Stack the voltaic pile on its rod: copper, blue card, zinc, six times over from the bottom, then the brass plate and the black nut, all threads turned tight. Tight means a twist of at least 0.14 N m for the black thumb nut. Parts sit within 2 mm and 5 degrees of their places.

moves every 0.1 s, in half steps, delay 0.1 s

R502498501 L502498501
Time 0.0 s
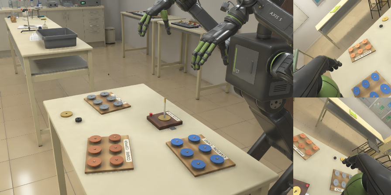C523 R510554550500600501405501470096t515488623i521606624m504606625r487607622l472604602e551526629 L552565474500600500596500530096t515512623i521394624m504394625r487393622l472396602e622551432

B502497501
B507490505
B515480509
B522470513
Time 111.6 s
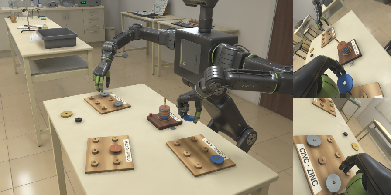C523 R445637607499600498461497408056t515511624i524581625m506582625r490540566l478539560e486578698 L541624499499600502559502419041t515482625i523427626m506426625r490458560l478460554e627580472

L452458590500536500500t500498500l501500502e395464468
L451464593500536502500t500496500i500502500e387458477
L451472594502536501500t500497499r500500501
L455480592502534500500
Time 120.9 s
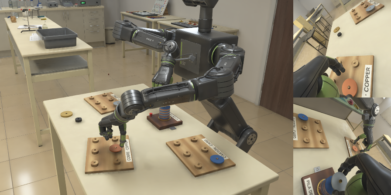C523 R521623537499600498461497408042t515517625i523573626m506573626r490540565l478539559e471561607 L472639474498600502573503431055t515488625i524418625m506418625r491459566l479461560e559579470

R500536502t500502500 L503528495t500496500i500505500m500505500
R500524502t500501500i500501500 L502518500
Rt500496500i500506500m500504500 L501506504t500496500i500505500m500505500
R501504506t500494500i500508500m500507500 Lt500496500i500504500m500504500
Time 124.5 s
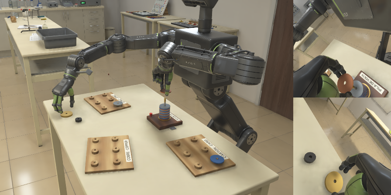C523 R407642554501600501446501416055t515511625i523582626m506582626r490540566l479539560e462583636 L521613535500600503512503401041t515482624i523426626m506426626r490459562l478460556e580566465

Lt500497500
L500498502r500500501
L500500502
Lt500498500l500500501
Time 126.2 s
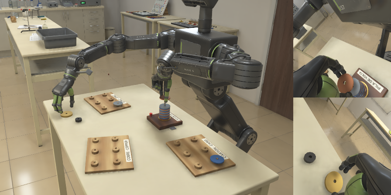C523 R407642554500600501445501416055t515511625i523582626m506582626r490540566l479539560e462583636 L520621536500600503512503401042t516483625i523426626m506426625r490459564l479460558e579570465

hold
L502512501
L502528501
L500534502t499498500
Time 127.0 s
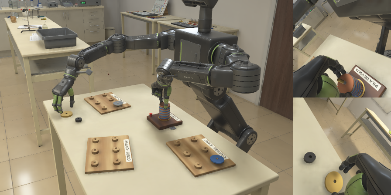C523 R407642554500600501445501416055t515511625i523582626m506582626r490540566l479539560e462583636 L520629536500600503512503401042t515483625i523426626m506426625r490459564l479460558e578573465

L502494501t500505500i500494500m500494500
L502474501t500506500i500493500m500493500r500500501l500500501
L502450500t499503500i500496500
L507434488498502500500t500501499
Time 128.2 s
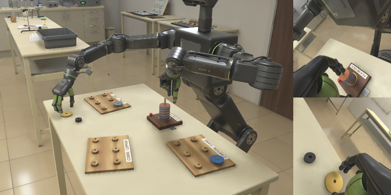C523 R407642554500600501445501416055t515511625i523582626m506582626r490540566l479539560e462583636 L529615518500600503508503400055t515488624i524418626m506418625r490460566l478461560e595571464

L549528407498506500500
L547532408498506499500
L545532408498506499500
L545532408498506499500
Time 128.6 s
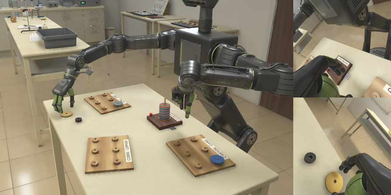C523 R407642554500600501445501416055t515511625i523582626m506582626r490540566l479539560e462583636 L540621498499600503504503400055t515488624i524418626m506418625r490460566l478461560e610576466

L544532411498506500500
L546532410498506500500
L546530410498506499500
L544532411498506499500
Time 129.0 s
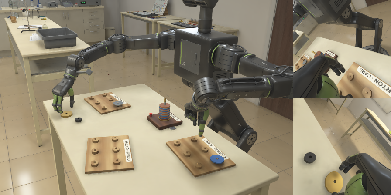C523 R407642554500600501445501416055t515511625i523582626m506582626r490540566l479539560e462583636 L550629478499600503499503400055t515488624i524418626m506418625r490460566l478461560e617579468

L541530416498506499500
L535524432498506500500
L523516453
R501498504 L511508479498502499500
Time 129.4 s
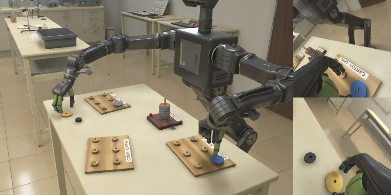C523 R407642553500600501445501416055t515511625i523582626m506582626r490540566l479539560e462583636 L559636459500600503495503400055t515488624i524418626m506418625r490460566l478461560e618580468

L503500495
hold
hold
hold
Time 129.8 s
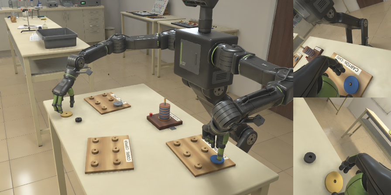C523 R407642554500600501445501416055t515511625i523582626m506582626r490540566l479539560e462584636 L561637456500600503494503400055t515488624i524418626m506418625r490460566l478461560e617580468

hold
L503512503
L505528505
L505534505
L503530503t500495500i500505499m500505500
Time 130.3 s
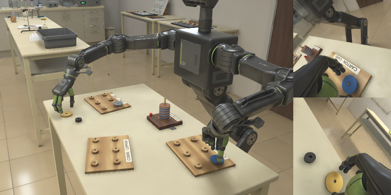C523 R407642554500600501445501416055t515511625i523582626m506582626r490540566l479539560e462584636 L561640456500600502494502400055t515488624i524418626m506418625r490460566l478461560e617580468

L501518504
L501506504t500495500i500505500m500505500
Lt499496500i500504500m500504500
Lt500498500i500501500m500501500
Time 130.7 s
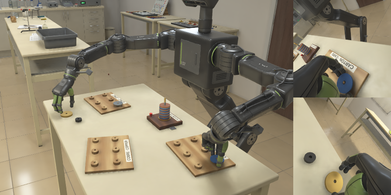C523 R407642554500600501445501416055t515511625i523582626m506582626r490540566l479539560e462584636 L562645456500600502494502400046t516484624i524423625m506423625r490460566l478461560e616581468

Lt500496500i500502500m500502500r500499498l501499498
Lr500500497
L500492502t500495500m500503500r500500497l501500497
L500486502i500503499m500503499r500500497l500500498
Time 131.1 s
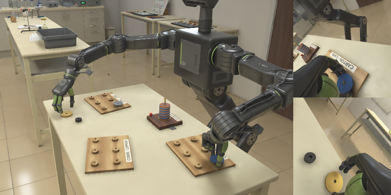C523 R407642554500600501445501416055t515511625i523582626m506582626r490540566l479539560e462583636 L562645456500600502494502400042t515482624i524425625m506425625r490460564l479460558e617581468

L501474504t500495499l500500498
L498462509i500503500m500503499r500499498l500499498
L488456528500498500500
L478458551r500499498
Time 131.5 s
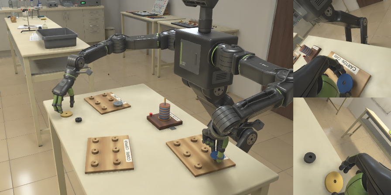C523 R407642554500600501445501416055t515511625i523582626m506582626r490540566l479539560e462584636 L561640457500600502494502400041t515482624i524425625m506426625r490459561l479460556e617580468

L468460572500496500500
L461462584500494500500
L458464589500494500500
Re499500496 L455466592502494500500e482488494
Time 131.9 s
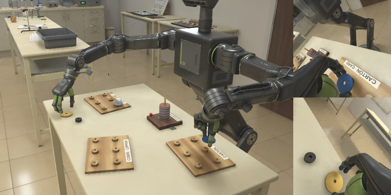C523 R407642554500600501445501416055t515511625i523582626m506582626r490540566l479539560e462584636 L554632471500600502497502400041t515482624i524425625m506426625r490459560l479460555e619579469

L455466592502494500500
L456464589500494502500
L457466591500494502500
Re500500500 L457464591502494501500e456484490
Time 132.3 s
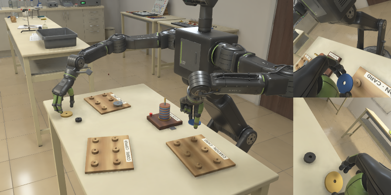C523 R407642554500600501445501416055t515511625i523582626m506582626r490540566l479539560e462583636 L544625490500600502502502400041t515482624i524425625m506426625r490459560l479460555e614577467

L457464591502494500500
L458466589500494500500
L455470594500494502500
L455474594500494502500
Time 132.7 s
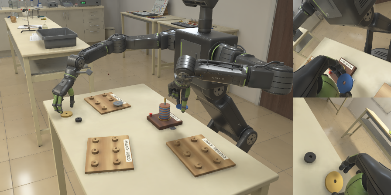C523 R407642554500600501445501416055t515511625i523582626m506582626r490540566l479539560e462583636 L534617509500600502506502400041t515482624i524425625m506426625r490459560l479460555e603574465

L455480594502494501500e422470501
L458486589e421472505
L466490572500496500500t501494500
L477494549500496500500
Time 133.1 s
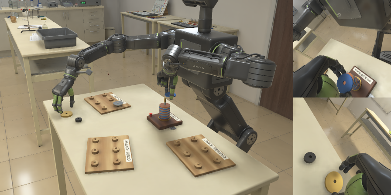C523 R407642554500600501445501416055t515511625i523582626m506582626r490540566l479539560e462583636 L524613529500600503510503401041t515482624i524425625m506426625r490459560l479460555e586568465

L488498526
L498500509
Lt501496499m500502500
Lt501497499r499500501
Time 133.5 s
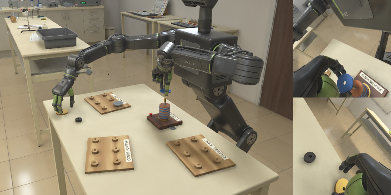C523 R407642554500600501445501416055t515511625i523582626m506582626r490540566l479539560e462583636 L520613536500600502512502401041t515482625i524425626m506426625r490459560l479460555e579567466

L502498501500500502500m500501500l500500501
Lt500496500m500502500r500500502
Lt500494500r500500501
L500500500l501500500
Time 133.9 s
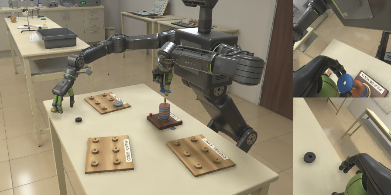C523 R407642554500600501445501416055t515511625i523582626m506582626r490540566l479539560e462583636 L521613536499600503512503401042t516482624i524425626m506426625r490459561l478460555e580567465

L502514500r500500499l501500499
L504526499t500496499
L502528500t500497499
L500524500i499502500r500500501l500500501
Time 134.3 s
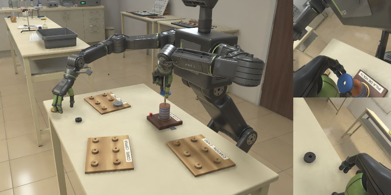C523 R407642554500600501445501416055t515511625i523582626m506582626r490540566l479539560e462583636 L521616535500600503511503401041t516482625i524425626m506426626r490459561l479460555e580568465

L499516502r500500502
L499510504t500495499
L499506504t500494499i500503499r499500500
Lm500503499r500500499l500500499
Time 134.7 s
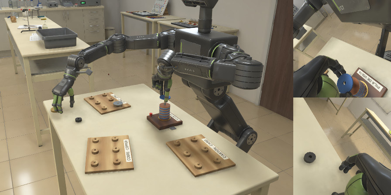C523 R407642554500600501445501416055t515511625i523582626m506582626r490540566l479539560e462583636 L520620535499600503511503401041t516482624i523425626m506426626r490459562l479460556e579570465

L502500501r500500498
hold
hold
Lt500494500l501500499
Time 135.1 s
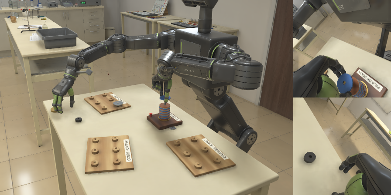C523 R407642554500600501445501416055t515511625i523582626m506582626r490540566l479539560e462583636 L520621535499600503511503401041t516482624i523426625m507426625r490459560l478460555e579570465

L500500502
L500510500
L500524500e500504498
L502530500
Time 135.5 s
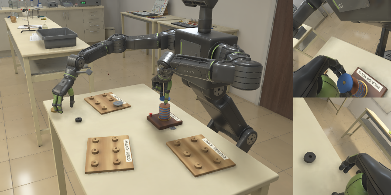C523 R407642554500600501445501416055t515511625i523582626m506582626r490540566l479539560e462583636 L520623535499600503512503401041t516481625i524425625m507426625r490459560l479460554e579571465

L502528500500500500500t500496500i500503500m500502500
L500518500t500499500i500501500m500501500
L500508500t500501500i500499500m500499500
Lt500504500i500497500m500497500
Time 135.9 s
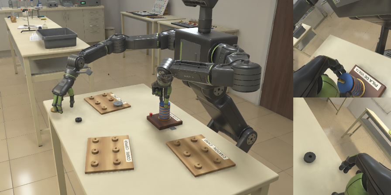C523 R407642554500600501445501416055t515511625i523582626m506582626r490540566l479539560e462583636 L520628535500600503512503401042t516482625i524424625m507425626r490459560l479460554e579572465

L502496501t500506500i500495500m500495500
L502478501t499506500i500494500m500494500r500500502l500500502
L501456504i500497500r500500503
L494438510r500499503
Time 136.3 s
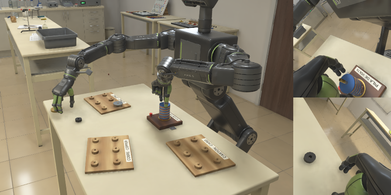C523 R407642554501600501445501416055t515511625i523582626m506582626r490540566l479539560e462583636 L520625535500600503512503401054t516488625i524419625m507419626r490459561l479460555e579572465

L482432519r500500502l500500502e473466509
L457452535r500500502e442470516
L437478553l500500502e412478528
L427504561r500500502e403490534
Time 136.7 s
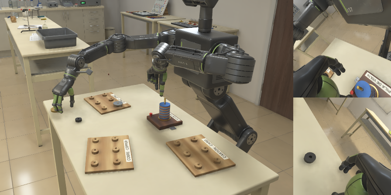C523 R407642554500600501445501416055t515511625i523582626m506582626r490540566l479539560e462583636 L513614540499600502512503401055t515489625i524418625m507418626r490459564l478460558e572566467

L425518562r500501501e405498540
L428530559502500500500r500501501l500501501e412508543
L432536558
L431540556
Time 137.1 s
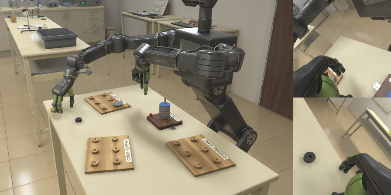C523 R407642554501600501445501416055t515511625i523582626m506582626r490540566l479539560e462583636 L496619553501600503512503401055t515489625i524418625m507418626r490460566l478460559e552565475

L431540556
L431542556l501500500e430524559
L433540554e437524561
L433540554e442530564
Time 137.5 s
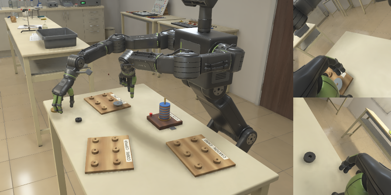C523 R407642554500600501445501416055t515511625i523582626m506582626r490540566l479539560e462583636 L480628565500600502511502401055t515489625i524418625m507418626r490460566l479461559e535570487

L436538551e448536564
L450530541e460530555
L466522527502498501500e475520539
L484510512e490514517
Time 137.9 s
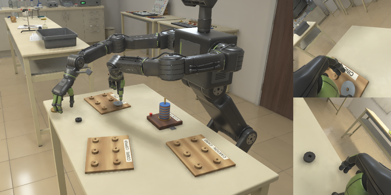C523 R406642554501600500445501416055t515511625i523582626m506582626r490540566l479539560e462583637 L467636575500600502511502401055t515489625i524418625m507418626r490460566l479461559e523576501

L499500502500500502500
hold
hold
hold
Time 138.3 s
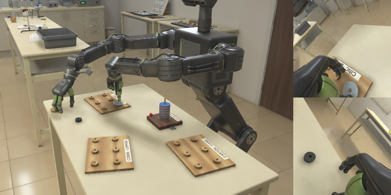C523 R407642554500600501445501416055t515511625i523582626m506582626r490540566l479539560e462583636 L466637576500600503512503401055t515489625i524418625m507418626r490460566l479461559e522578503

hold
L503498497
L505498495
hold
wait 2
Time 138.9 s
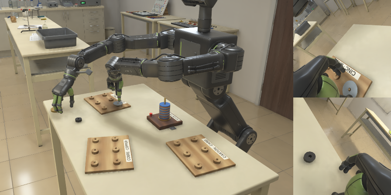C523 R407642554501600500445501416055t515511625i523582626m506582626r490540566l479539560e462583636 L466637575500600503512503401055t515489625i524418625m507418626r490460566l479461559e522578503

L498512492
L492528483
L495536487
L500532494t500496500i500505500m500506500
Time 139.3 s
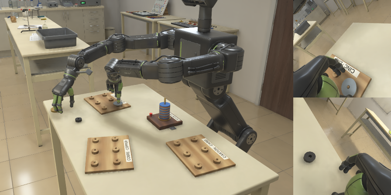C523 R407642554501600500445501416055t515511625i523582626m506582626r490540566l479539560e462583636 L465640574500600503512503401056t515489625i524418625m507418626r490460566l479461559e522580503

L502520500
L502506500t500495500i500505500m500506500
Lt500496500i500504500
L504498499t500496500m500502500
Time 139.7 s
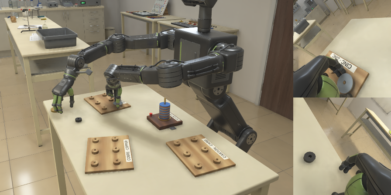C523 R407642554501600500445501416055t515511625i523582626m506582626r490540566l479539560e462583637 L464645573500600503512503401047t515485625i524423625m507424626r490460566l479461559e522583503

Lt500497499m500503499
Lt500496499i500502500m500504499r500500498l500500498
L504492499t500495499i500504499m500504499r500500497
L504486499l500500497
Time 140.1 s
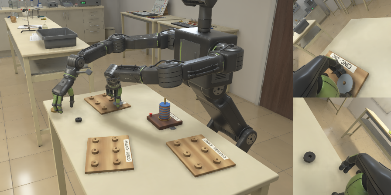C523 R406642554501600500445501416055t515511625i523582626m506582626r490540566l479539560e462583637 L464645573500600503512503401042t515483624i524425626m507426625r490460565l479461559e522583503

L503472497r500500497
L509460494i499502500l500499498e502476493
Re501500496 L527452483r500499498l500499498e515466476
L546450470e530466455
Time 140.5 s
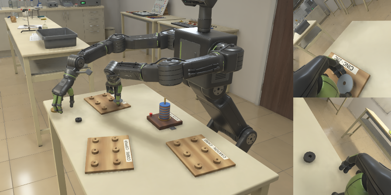C523 R406642554501600500445501416055t515511625i523582626m506582626r490540566l479539560e462583637 L465640573500600503512503401041t515483624i524426625m507427625r490460562l479460556e523580502

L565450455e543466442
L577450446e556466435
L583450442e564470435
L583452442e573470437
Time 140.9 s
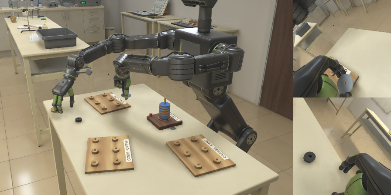C523 R407642554501600500445501416055t515511625i523582626m506582626r490540566l479539560e462583636 L478630564499600503512503401041t515483624i523426625m507427625r490459561l479460554e533572489

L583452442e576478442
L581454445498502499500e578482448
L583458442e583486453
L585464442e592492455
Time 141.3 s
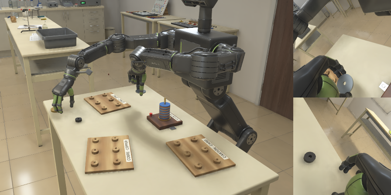C523 R407642554501600501445501416055t515511625i523582626m506582626r490540566l479539560e462583636 L496619552499600503512503401041t515483624i523426625m507427625r490459561l479460554e550566476

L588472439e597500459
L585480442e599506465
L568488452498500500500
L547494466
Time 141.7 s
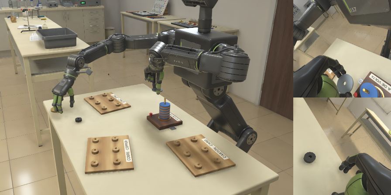C523 R407642554500600501445501416055t515511625i523582626m506582626r490540566l479539560e462583636 L514613540499600503512503401041t515483624i523426625m507427625r490459561l479460554e572565467

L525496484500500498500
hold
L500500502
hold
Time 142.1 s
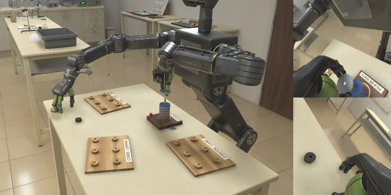C523 R407642554500600501445501416055t515511625i523582626m506582626r490540566l479539560e462583636 L521613535499600503512503401041t515483624i523426625m507427625r490459561l479460554e580567465

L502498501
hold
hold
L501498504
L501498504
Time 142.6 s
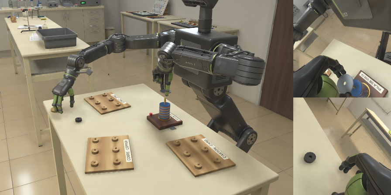C523 R407642554500600501445501416055t515511625i523582626m506582626r490540566l479539560e462583636 L521613535500600503512503401041t515483624i523426625m507427625r490459561l479460554e580567465

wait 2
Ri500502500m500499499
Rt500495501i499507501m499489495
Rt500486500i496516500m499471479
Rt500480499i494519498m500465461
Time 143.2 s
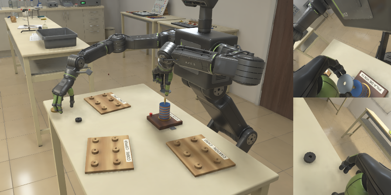C523 R407642554500600501445501416056t515510625i523584626m506578624r490540566l479539560e462583636 L521613535500600503512503401041t515483624i523426625m507427625r490459561l479460554e580567465

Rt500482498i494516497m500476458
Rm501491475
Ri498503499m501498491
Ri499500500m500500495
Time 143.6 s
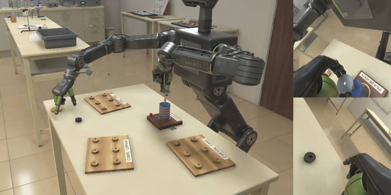C523 R407642554500600501445501416070t515489623i516606624m506543579r490540566l479539560e462583636 L521613535500600503512503401041t515483624i523426625m507427625r490459561l479460554e580567465

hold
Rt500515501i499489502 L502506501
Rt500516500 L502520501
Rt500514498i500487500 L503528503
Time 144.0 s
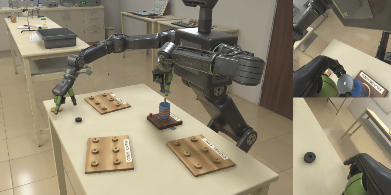C523 R407642554500600501445501416067t515492624i515603625m506543574r490540566l479539560e462583636 L521613535500600503512503401041t515483624i523426625m507427625r490459561l479460554e580567465

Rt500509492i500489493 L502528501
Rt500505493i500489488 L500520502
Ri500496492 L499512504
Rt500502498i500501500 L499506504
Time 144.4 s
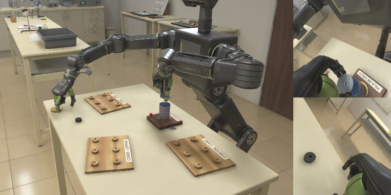C523 R407642554500600501445501416040t515509618i515584619m506543574r490540566l479539560e462583636 L521619535500600503512503401041t515483624i523426625m507427625r490459561l479460554e580570465

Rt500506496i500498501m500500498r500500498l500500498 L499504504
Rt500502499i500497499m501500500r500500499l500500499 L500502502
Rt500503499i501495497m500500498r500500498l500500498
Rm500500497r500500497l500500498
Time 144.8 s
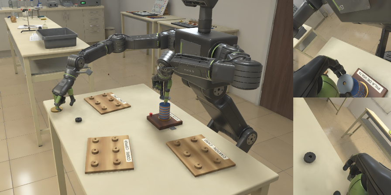C523 R407642554500600501445501416035t515513614i515582617m506544573r490540565l479539559e462583636 L520621536500600503512503401041t515483624i523426625m507427625r490459561l479460554e579570465

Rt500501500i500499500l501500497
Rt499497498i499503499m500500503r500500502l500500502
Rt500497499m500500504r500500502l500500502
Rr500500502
